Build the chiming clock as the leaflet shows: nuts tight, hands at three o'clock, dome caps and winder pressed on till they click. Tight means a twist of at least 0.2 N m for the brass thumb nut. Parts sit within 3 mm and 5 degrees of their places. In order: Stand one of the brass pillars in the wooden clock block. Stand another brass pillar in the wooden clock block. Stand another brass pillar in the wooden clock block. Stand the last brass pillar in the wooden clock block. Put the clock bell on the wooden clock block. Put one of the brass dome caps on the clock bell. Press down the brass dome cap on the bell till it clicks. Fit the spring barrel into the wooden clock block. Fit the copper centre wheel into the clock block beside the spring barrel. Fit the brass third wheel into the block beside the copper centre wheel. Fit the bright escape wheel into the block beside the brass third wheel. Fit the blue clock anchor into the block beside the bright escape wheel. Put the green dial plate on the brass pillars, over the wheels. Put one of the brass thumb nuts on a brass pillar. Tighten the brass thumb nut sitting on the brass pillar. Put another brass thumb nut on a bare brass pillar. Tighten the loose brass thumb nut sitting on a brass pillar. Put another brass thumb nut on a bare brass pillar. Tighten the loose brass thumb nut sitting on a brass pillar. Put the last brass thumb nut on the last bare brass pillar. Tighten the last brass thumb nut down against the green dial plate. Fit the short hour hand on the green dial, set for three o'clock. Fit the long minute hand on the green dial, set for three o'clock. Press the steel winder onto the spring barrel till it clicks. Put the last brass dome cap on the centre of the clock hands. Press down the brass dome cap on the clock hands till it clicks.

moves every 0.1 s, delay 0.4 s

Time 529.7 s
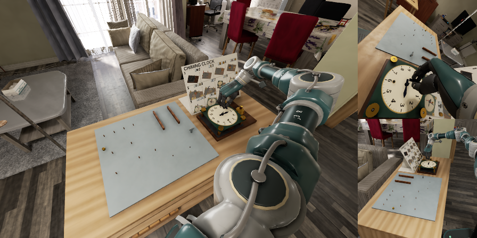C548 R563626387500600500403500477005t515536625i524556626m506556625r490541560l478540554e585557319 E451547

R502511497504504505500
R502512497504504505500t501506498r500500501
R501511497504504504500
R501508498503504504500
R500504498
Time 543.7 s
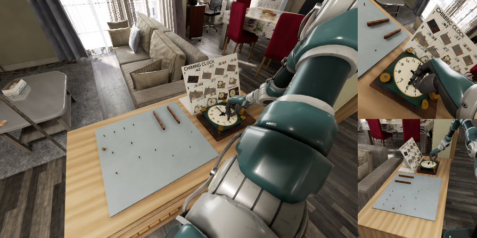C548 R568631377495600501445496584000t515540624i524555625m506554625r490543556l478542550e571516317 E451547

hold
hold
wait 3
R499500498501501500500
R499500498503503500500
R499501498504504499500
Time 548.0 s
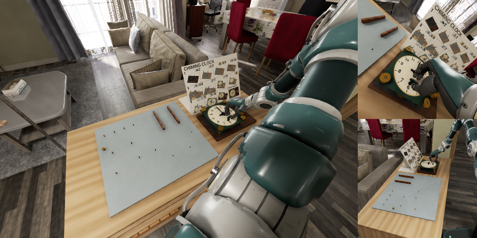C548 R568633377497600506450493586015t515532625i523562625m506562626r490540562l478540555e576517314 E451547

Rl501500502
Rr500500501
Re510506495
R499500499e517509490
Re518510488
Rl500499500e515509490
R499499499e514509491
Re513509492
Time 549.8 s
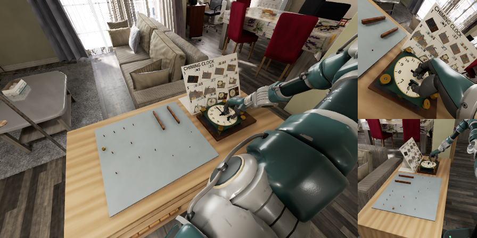C548 R567632377497600506449493586023t515528624i524566625m506566626r490540566l479539559e588522303 E451547

R442504486500494500500
R443504487499494500500
R444504487499494499500e493516520
R443505486500494499500e490517523
R443505486500494500500e491523523
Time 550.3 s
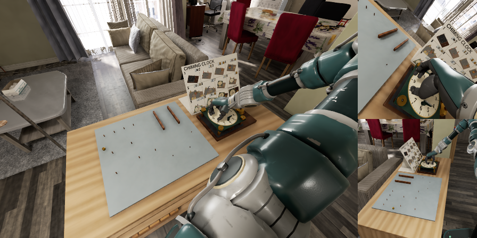C548 R545630372497600505442494581031t515524624i524570626m506570626r490540566l479539559e589523303 E451547

R444505487500494500500
R444504487499494500500
R443503486500494500500
R443503486500494500500
R443503487500494500500
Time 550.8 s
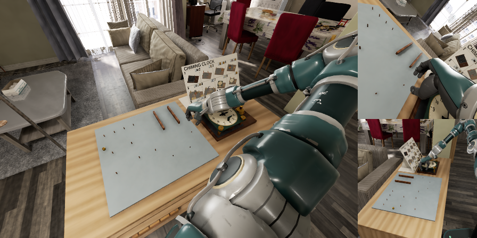C548 R516633365498600504434496575031t515524624i524570626m506570626r490540566l479539559e587532312 E451547

R444502487500494499500
R444501486500494499500
R443501486500494500500
R443501486500494500500
R444500486500494500500
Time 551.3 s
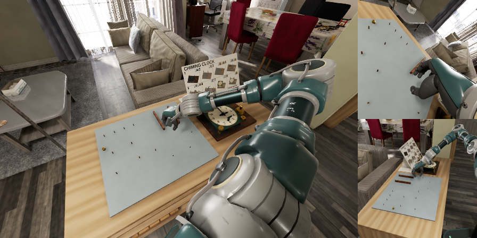C548 R487635359498600503427497568031t515524624i524570626m506570626r490540566l479539559e580554324 E451547

R444500486500494500500
R444500486500494500500
R444501486500494500500e446526506
R444501486500494500500e446520504
R444503486500494500500e446517501
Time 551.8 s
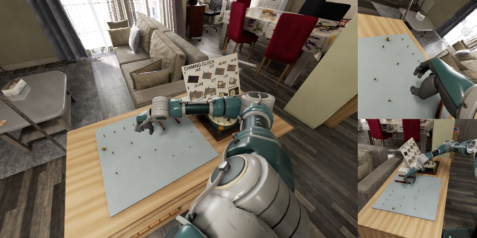C548 R459636353499600502420498560031t515524624i524570626m506570626r490540566l479539559e562583332 E451547

R445506486500494500500
R445508487500494500500
R447510487500494500500
R452512488500495500500
R467516491
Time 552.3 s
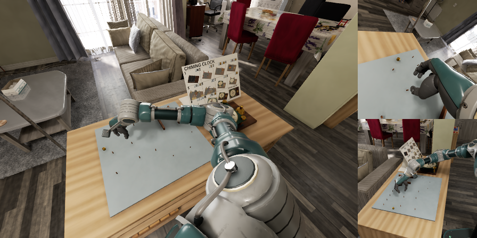C548 R430637347500600501414499551031t515524624i524570626m506570626r490540566l479539559e534597334 E451547

R482516494500498501500
R495511497
hold
hold
hold
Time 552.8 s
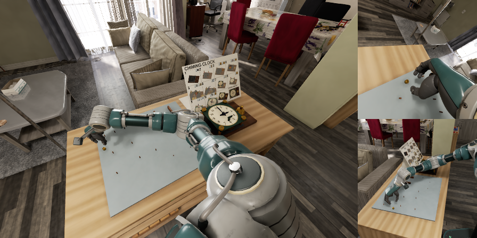C548 R406643341501600500410501543031t515524624i524570626m506570626r490540566l479539559e510602330 E451547

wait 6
R500499500
hold
hold
hold
R501507499t500504500i500495500m500495500
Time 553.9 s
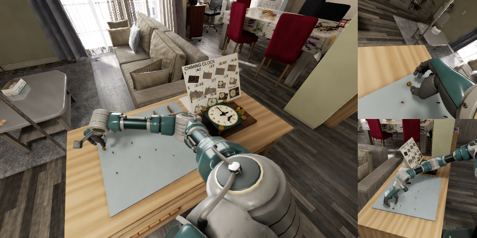C548 R404646341500600500409500542031t515524624i524570626m506570626r490540566l479539559e509603329 E451547

R502515499t501503499i499498499m500498499
R502519499t501508499i499496499m500496499r500500498l500501498
R501516500t500503500i500498500m500498500r499500500l500501500
R501515499t500501500m500498500r499500500
R501513499t499498501i500500501r500500501l500500501
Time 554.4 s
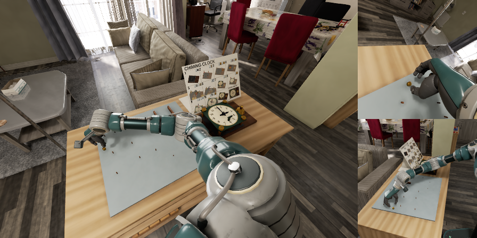C548 R404648341500600500409500542027t515525624i524567626m506568626r490540566l479539559e509603329 E451547

R500507499t500501500i500499500m500499500
R500502499t500506499i500497499m500497499r500500498l501500499
Rt500500501i500499500m500500501r500500501l501500500
Rt500500501i500498500m500498500r500500501
Rt500503500i500496500m500496500r500500501
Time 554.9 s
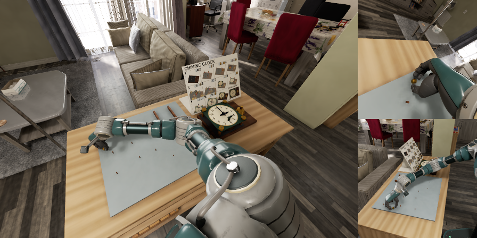C548 R405656341500600500409500542021t515529624i524565626m506565625r490540566l478540559e510606327 E451547

Rt500506500i500495500m500495500
Ri500496500m500496500
Rt500502500i500495500m500496500
Rt500499500i500501500m500495500
Rm500495500
Rt500504499i499498499m501500500
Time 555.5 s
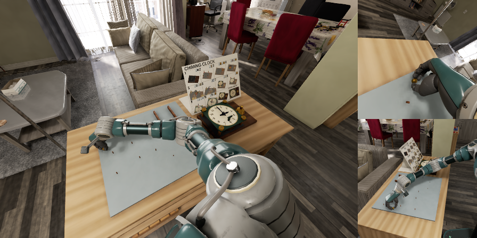C548 R405656341500600500409500542011t515534624i524560625m506560625r490540566l479539559e510607327 E451547

Rt501508498i499494499m500499499r500500499l500500499
Ri499495499r500500497l500500497
Rm500498498
Rt501507498i499495498r500500497l500500498
Rr500500497l500500498
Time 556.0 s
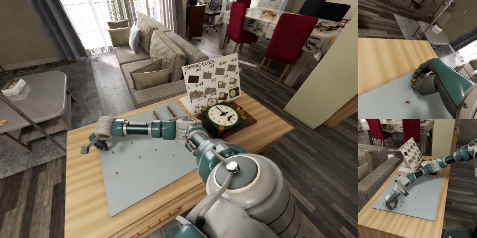C548 R405656341500600500409500542009t515533625i524560625m506555626r490540566l479539559e510607327 E451547

R500498499m500499500l500501498
R501488499
R504476500501501500500r500501498l500501498e503489508
R514468503501502500500
R526467507500503500500
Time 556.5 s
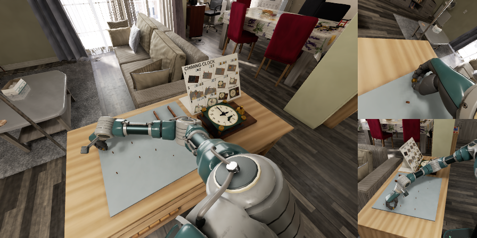C548 R405656341500600500409500542007t514535624i524559626m507555624r490540562l478540556e510607327 E451547

R537468510500504500500r500501499
R543469512500505500500t502507498i499494498
R547474513500505499500t502508498m499498499r500501498l501500499
R549478514499505499500t502509498
R551484514499506499500i499493498r500501498l500501498
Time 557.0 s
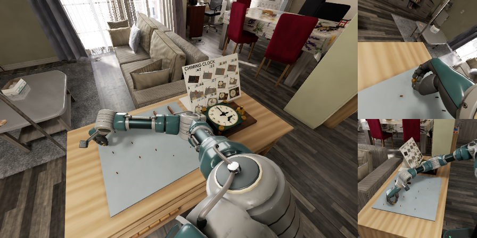C548 R410645343500600500410500545007t514535624i524559626m507555625r490541559l478541553e515602331 E451547

R553490514500507500500
R553495514500506500500
R553498515500506499500t502507498m500499500
R553499515499506499500t502505498i498493498m501500500l501500501
R553500515500506500500r500500501l501499501
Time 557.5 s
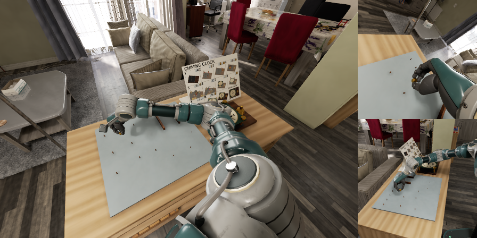C548 R434633350500600500415500553006t515536625i524559626m506555624r490542557l479541552e537594335 E451547

R554500515500506500500i498494498l500499502
R554499515500507500500r500500501
R554499515500507499500
R553499515500506499500
R553499515499506500500
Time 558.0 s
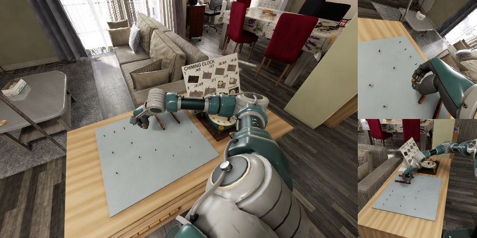C548 R461631358500600500421500562006t515535624i524559626m506554624r490542557l479542552e563581332 E451547

R554499515500506500500e518449482
R554498515500507500500e515455481
R554498514500507500500
R554498514500506500500
R554498514500506499500
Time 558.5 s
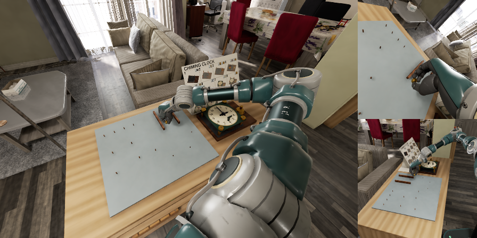C548 R488631366500600500428500570006t515535624i524559626m507554624r490542558l478541553e580555324 E451547

R554498515500506499500
R553499513500506500500
R551498513500506500500e498481491
R547496513500506499500e512501486
R546495513500506500500e525517480
